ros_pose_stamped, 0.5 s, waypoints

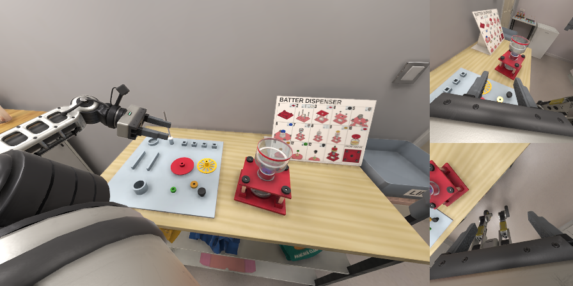R 365 -173 330, 0 0 -100, 0 -100 0, 110. L 309 420 270, 66 -64 -39, -70 -71 -1, 56. Base. Head 39 39. Camera 107 54 530, 60 49 -63, 63 -78 0
right_pose: {position: {x: 0.3653, y: -0.1725, z: 0.3296}, orientation: {x: -1.000, y: 0.000, z: 0.000, w: 0.001}}
right_gripper: {position: 0.1100}
left_pose: {position: {x: 0.3088, y: 0.4204, z: 0.2700}, orientation: {x: 0.770, y: -0.320, z: 0.512, w: 0.205}}
left_gripper: {position: 0.0557}
base: {forward: 0.0000, left: 0.0000, turn_left: 0.000}
head: {pan: 0.678, tilt: 0.682}

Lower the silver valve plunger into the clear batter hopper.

right_pose: {position: {x: 0.3654, y: -0.1724, z: 0.3296}, orientation: {x: -1.000, y: 0.000, z: 0.000, w: 0.001}}
left_pose: {position: {x: 0.3807, y: 0.5338, z: 0.2646}, orientation: {x: 0.919, y: -0.215, z: 0.321, w: 0.072}}
left_gripper: {position: 0.0271}
